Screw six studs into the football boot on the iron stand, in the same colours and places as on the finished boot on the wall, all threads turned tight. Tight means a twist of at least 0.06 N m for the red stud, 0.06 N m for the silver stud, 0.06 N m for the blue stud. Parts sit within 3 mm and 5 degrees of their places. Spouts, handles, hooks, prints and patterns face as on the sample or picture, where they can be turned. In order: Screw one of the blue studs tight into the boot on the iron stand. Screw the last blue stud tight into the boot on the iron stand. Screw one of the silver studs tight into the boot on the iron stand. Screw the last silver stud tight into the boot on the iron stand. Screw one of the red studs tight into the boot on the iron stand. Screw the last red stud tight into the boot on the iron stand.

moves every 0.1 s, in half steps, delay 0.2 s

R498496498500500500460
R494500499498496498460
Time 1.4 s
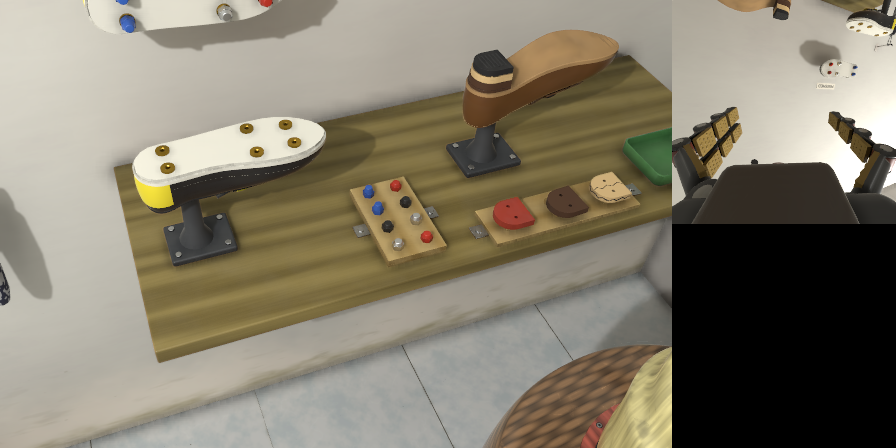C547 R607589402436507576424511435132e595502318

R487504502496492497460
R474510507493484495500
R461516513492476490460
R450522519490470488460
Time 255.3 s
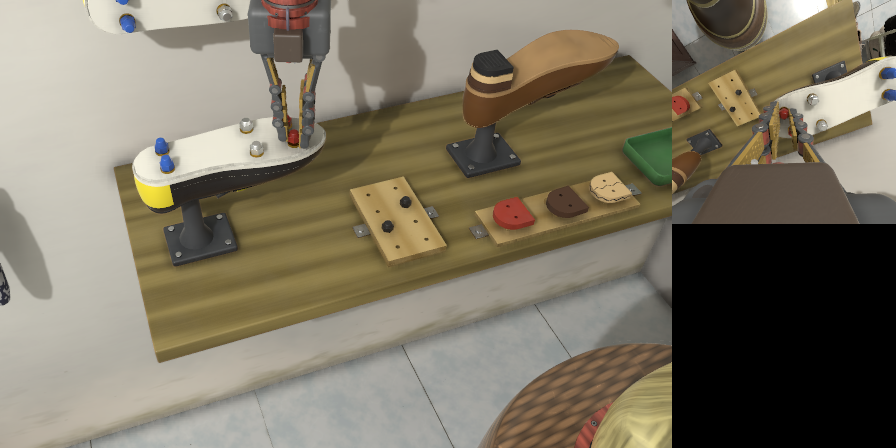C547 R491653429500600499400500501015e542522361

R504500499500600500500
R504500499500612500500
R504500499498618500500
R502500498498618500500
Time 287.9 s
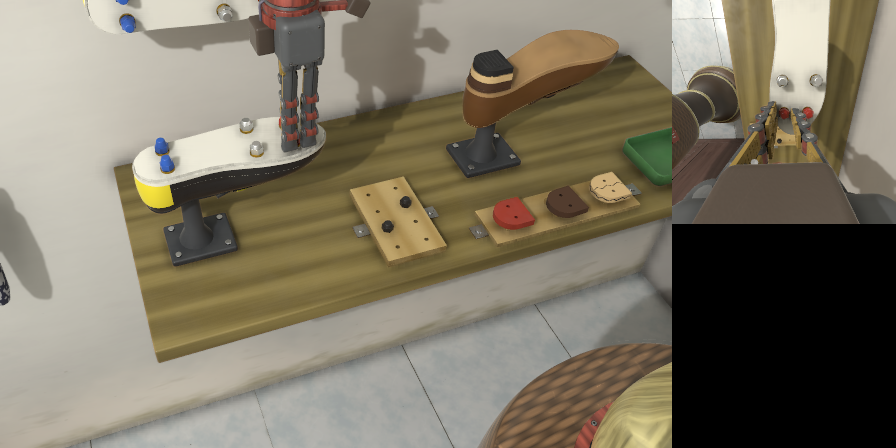C547 R491653429500600500444500583023e542522361

R502496498502388500500
R502496498502396500500
R502496498500430500500
R504498499500470500500
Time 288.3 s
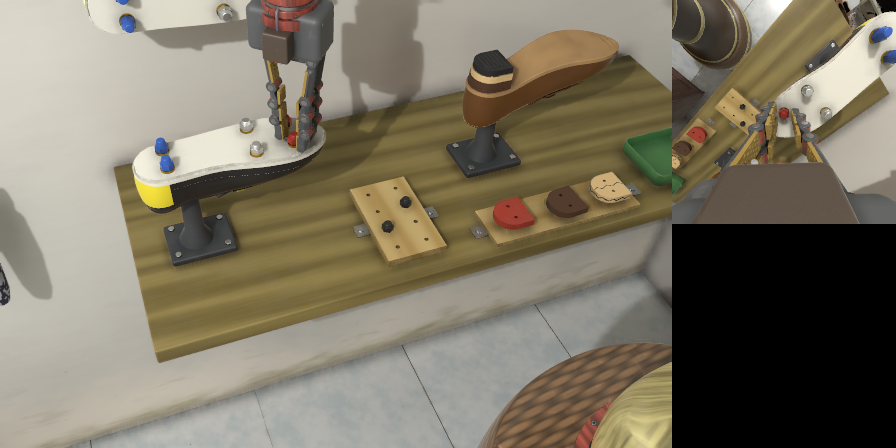C547 R491653429500600500403500526023e542522361

hold
hold
R502496500500500500489
hold
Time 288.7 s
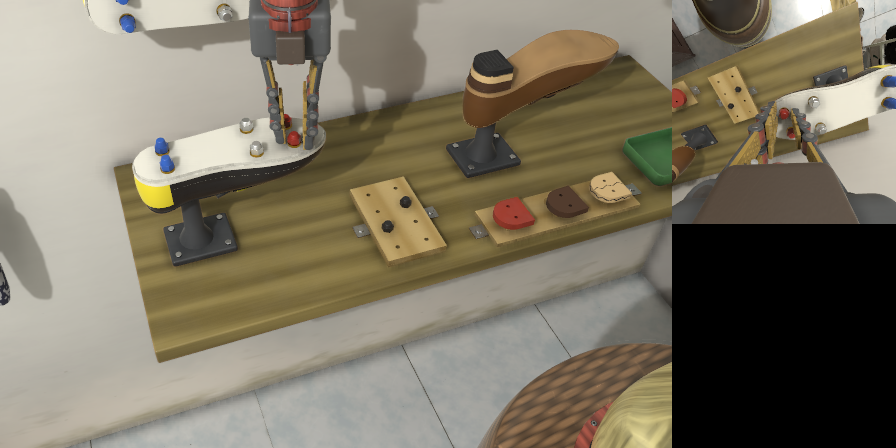C547 R491653429500600500400500495023e542522361

R502496498
hold
hold
hold
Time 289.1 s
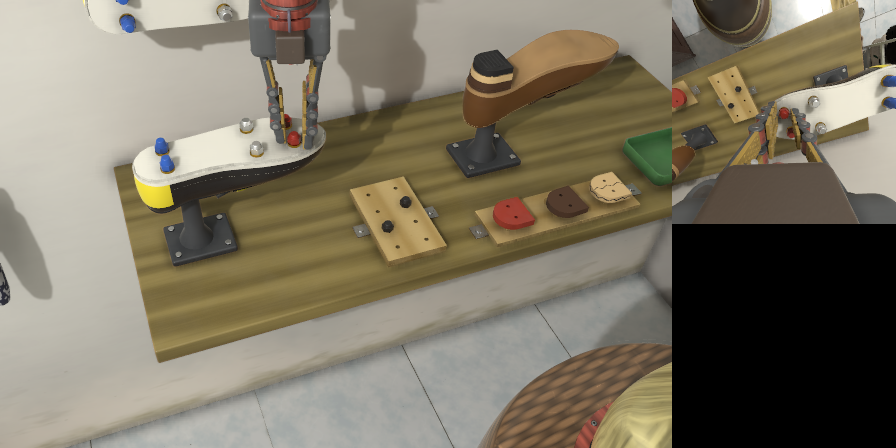C547 R491653429501600499400501494020e542522361

R504496499
R504496499500500500496
R504496499500504500500
R504496499500532500500
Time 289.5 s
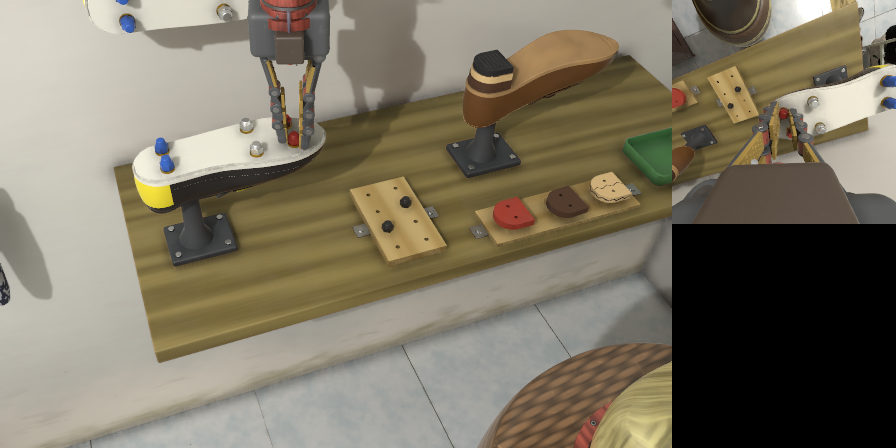C547 R491653429500600500400500494015e542522361

R504496499500570500500
R504496499500598500500
R504496499500612500500
R504496499500618500500
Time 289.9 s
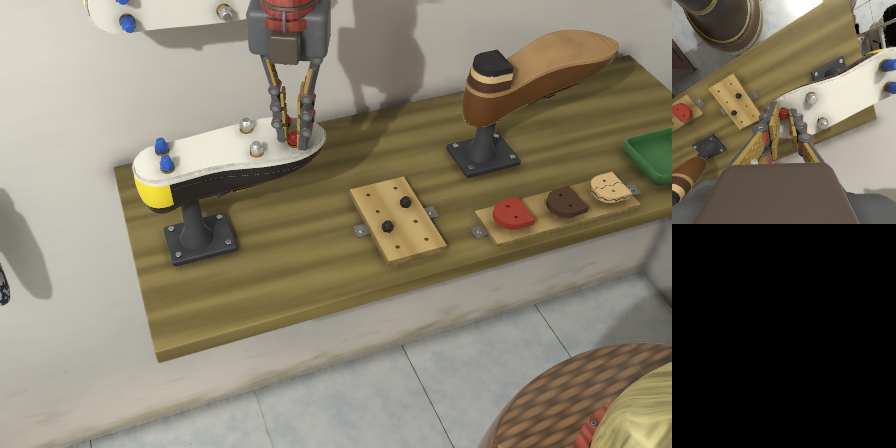C547 R491653429500600500401500517015e542522361

R504496499498620500500
R505496497498620502500
R505496497500620502500
R503496496500618500500
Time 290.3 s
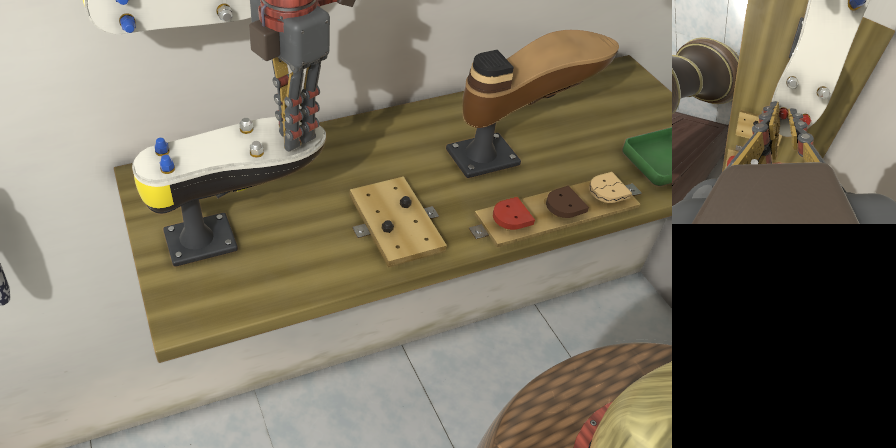C547 R491653429500600500453500588015e542522361

R503496496498618500500
R503496496498618500500
R503496496498618502500
R503496496498618502500
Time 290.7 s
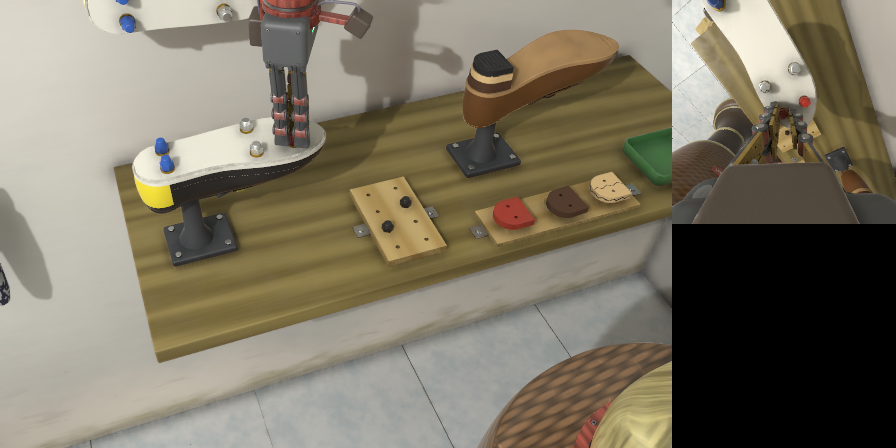C547 R491653429500600500524500597015e542522360

R502496498498620502500
R502496498498614502500
R500496498500602502500
R500496498500568502500
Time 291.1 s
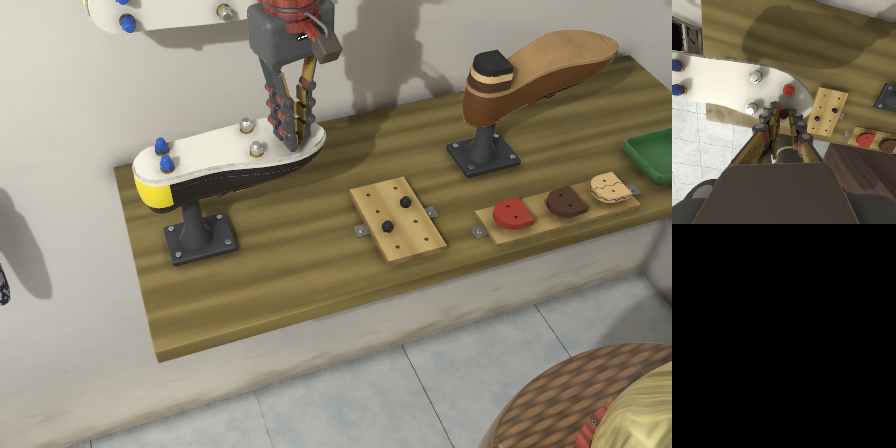C547 R491653429500600500592500538015e542522360

R500496498500530502500
hold
R500496498500500500500
hold
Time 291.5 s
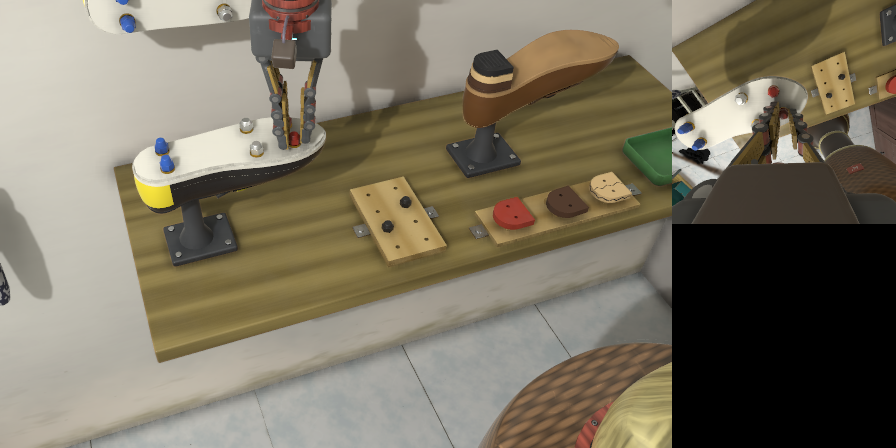C547 R491653429500600500600500499014e542522360

hold
R502496498500500500500
hold
hold
hold
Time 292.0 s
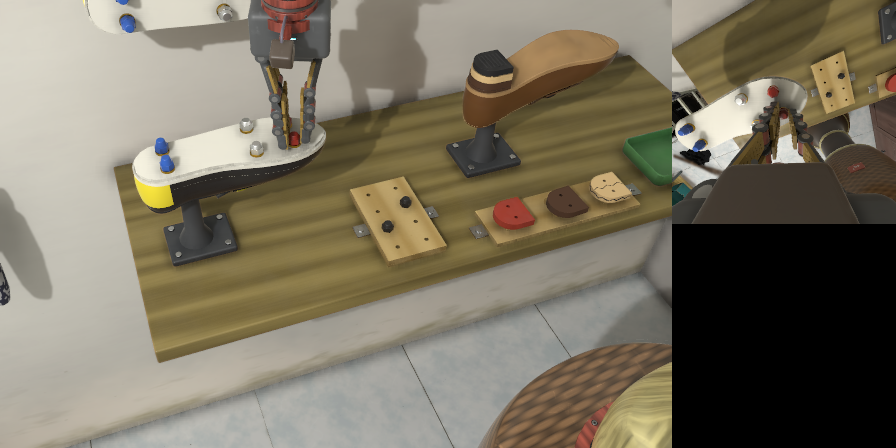C547 R491653429501600501600499498014e542522360

R502496498500500500500
hold
hold
hold
hold
R502496498500500500510
R502496498500500500508
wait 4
R504498501500482502500
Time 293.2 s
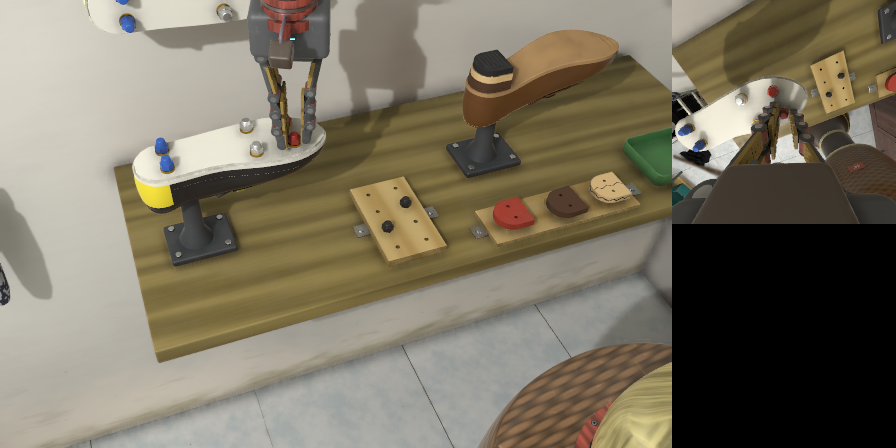C547 R491653429501600501600499498020e542522360

R502496500500448502500
R502496498500416502500
R502496498500396500500
R502496498500386500500
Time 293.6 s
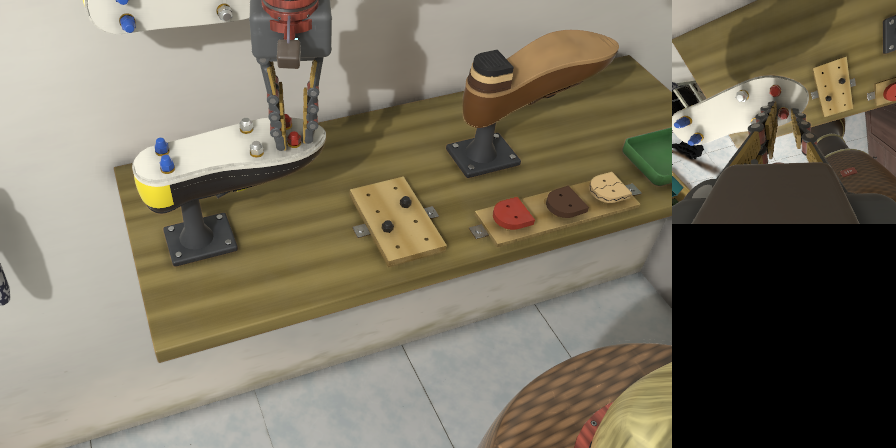C547 R491654429500600500599500514023e542522360

R502496498502382500500
R502496498502382500500
R504498499502382500500
R502496500500382500500
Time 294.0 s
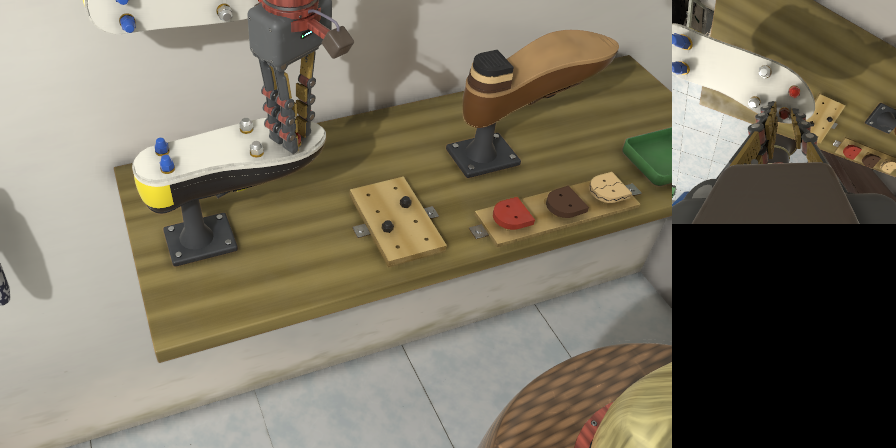C547 R491653429499600500561501579023e542522361

R502498500500382500500
R502496498502382500500
R505498497502382500500
R504496499502386498500
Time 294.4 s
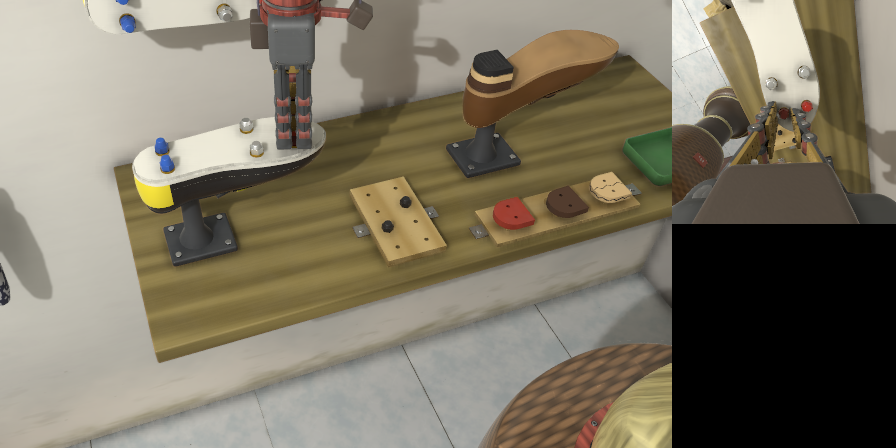C547 R491653429500600499473501596023e542522361

R502496498500396498500
R502496498500420500500
R502496498500458500500
hold
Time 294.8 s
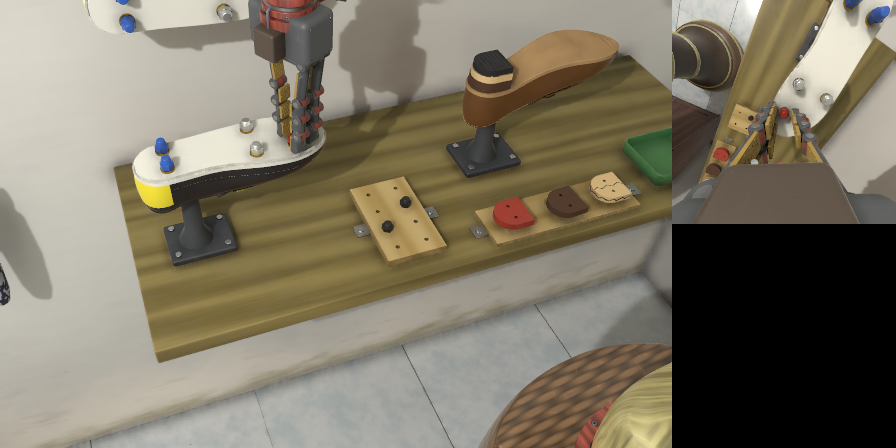C547 R491653429501600499414501550023e542522361

hold
hold
R502498498500500502487
hold
hold
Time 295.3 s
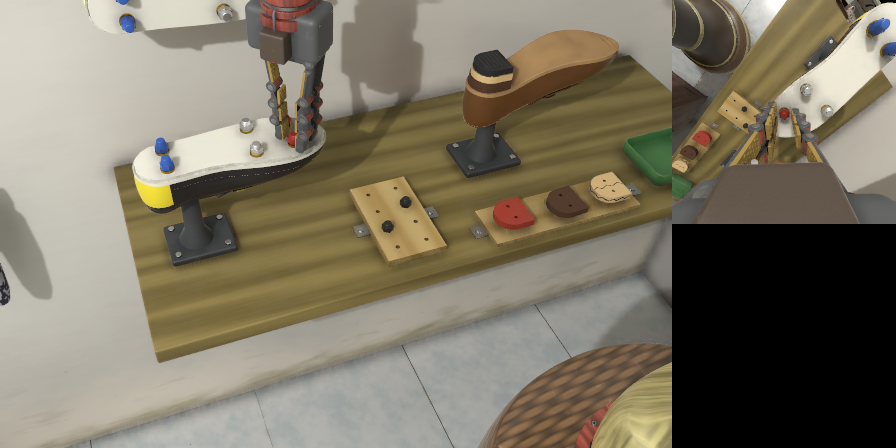C547 R491653429501600500409501540023e542522361

hold
hold
hold
hold
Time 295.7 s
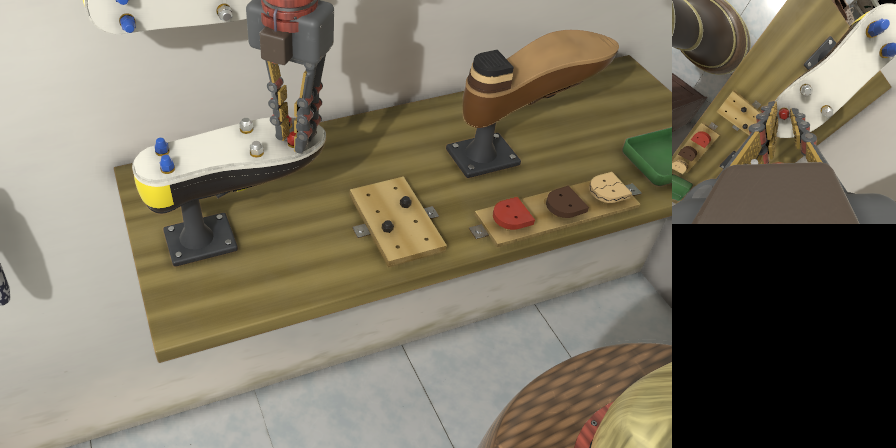C547 R491653429500600499409500540016e542522361

hold
R504496499500500500494
R504496499500500500504
R504496499500516500500
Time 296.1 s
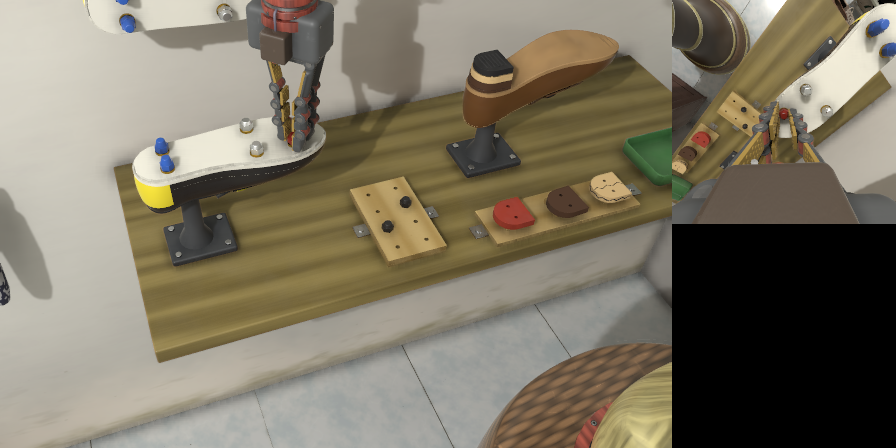C547 R491653429500600499409500540014e542522361

R502496498500548500500
R502496498500582500500
R502496498500604500500
R504496499500614500500
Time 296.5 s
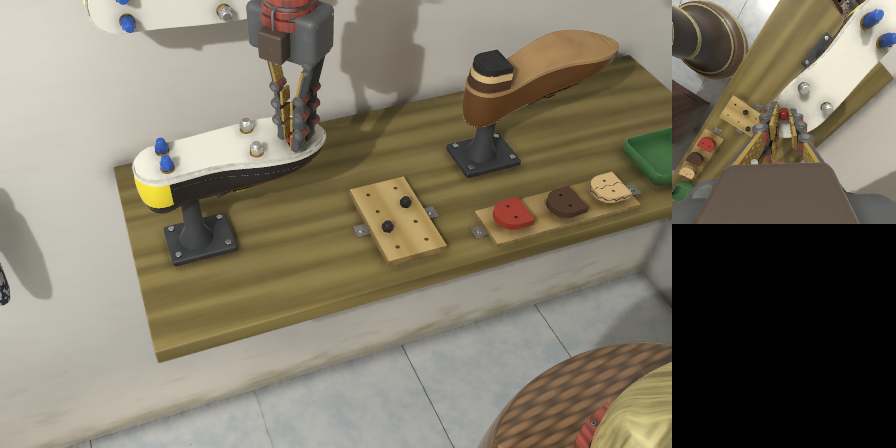C547 R491654429500600500419500559014e542522361

R504496499500616500500
R504496499498618502500
R504496499498618502500
R504496499500618500500
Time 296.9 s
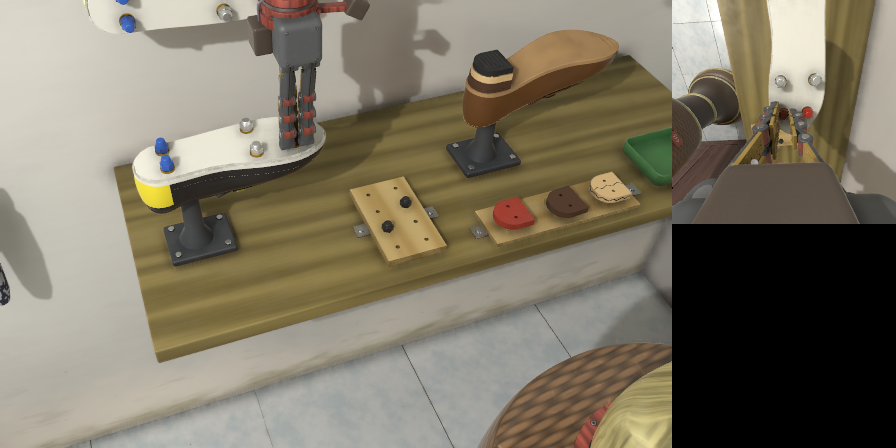C547 R491654429500600500486500599014e542522361

R502496498500618500500
R502496498498614500500
R502496498498602502500
R502496498500590502500
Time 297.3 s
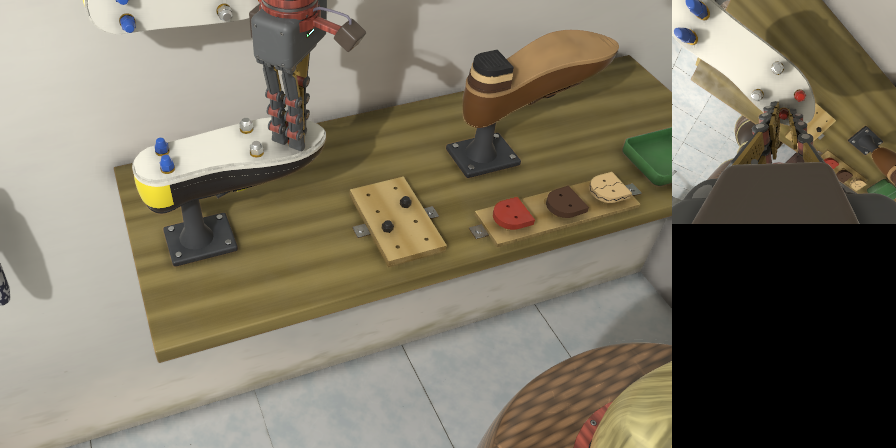C547 R491654429500600500556500583014e542522360

R502496498500582502500
R502496498500572500500
R502496498500558500500
R502496498500540502500
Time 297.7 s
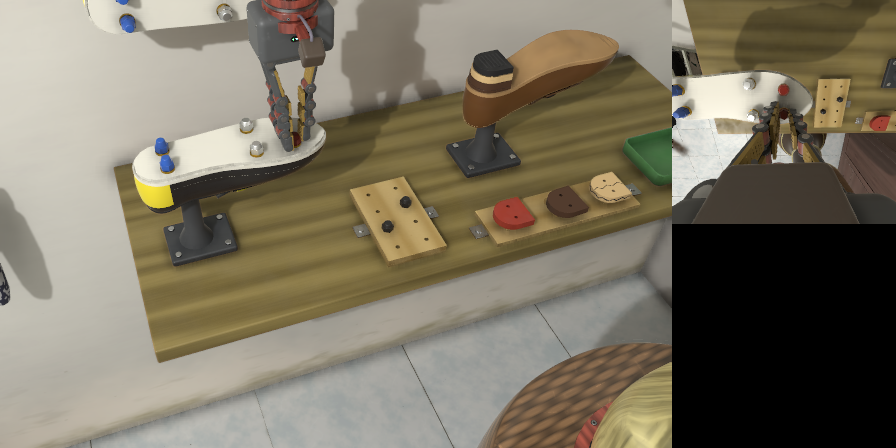C547 R491654429500600501595500531014e542522360

R502496498500522502500
hold
hold
R500496498500500502510
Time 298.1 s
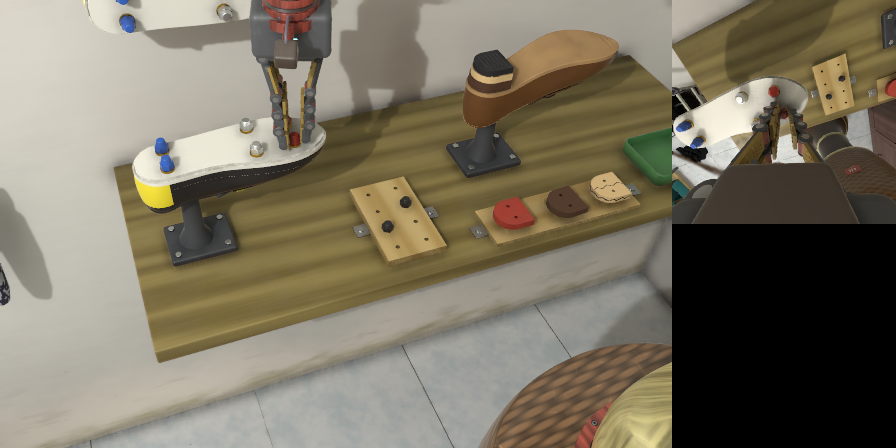C547 R491654429500600501600500502014e542522360

R500496498500500502509
hold
hold
hold
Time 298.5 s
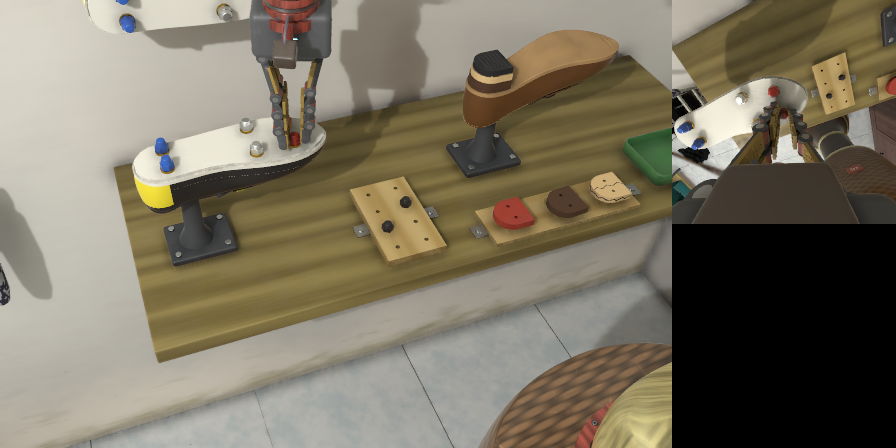C547 R491654429500600500600500501014e542522360

hold
hold
hold
hold
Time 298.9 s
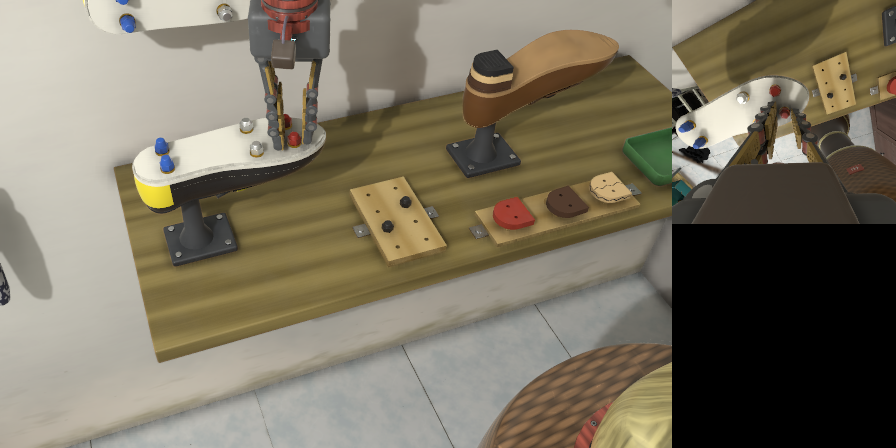C547 R491653429499600500600501501023e542522360

R502486498500500500517
R505470497
R505448493
R509436485
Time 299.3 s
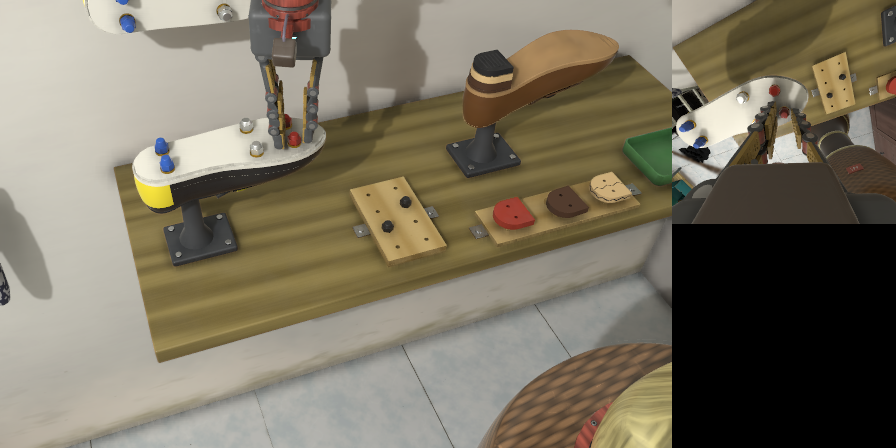C547 R491651429499600500600501501024e543521359

R512428468
R519432453
R520444445
R522460445
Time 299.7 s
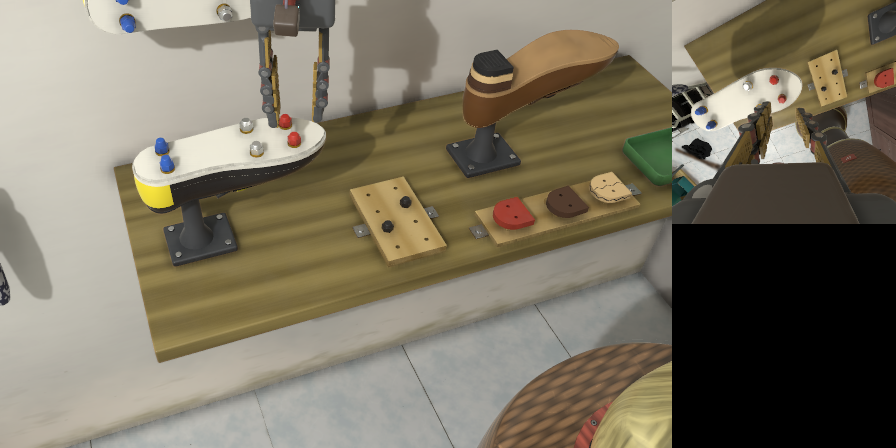C547 R493640425499600501600501501040e547516354

R519476455
R512484466
R508492479
R506494489
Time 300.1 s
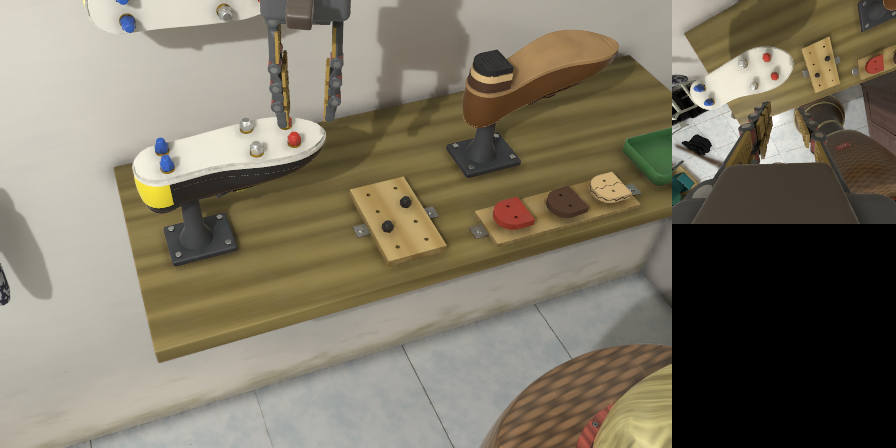C547 R497633414499600501600501501040e553509343

hold
hold
hold
hold
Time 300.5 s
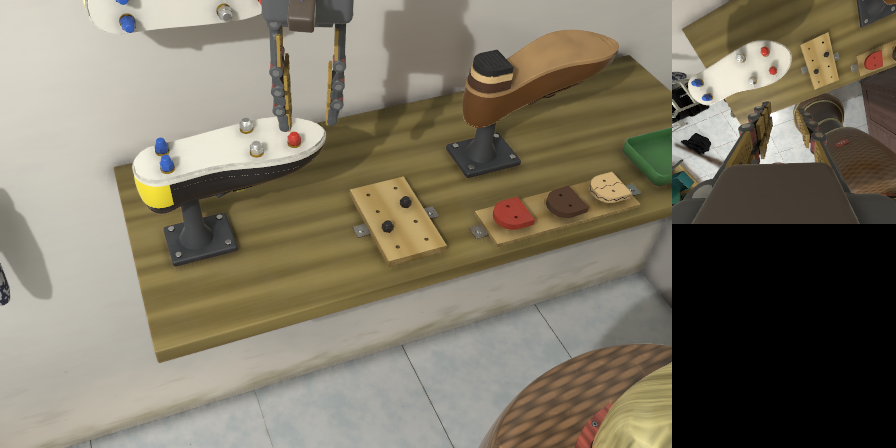C547 R497632413500600500600500501040e554509342

hold
hold
hold
hold
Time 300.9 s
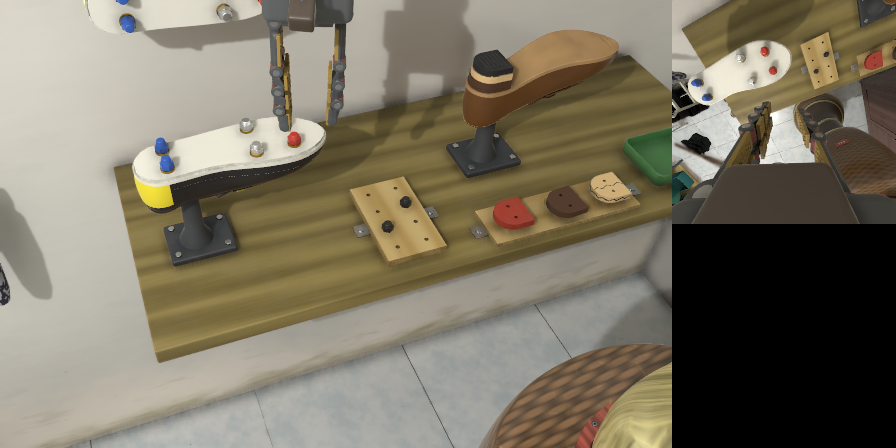C547 R497632413500600500600500501040e554509342

hold
hold
hold
hold
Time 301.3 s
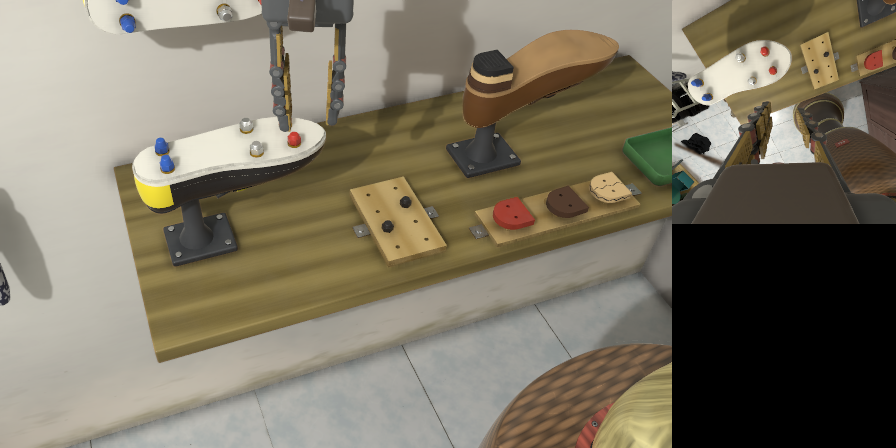C547 R497632413500600500600500501040e554509342

done
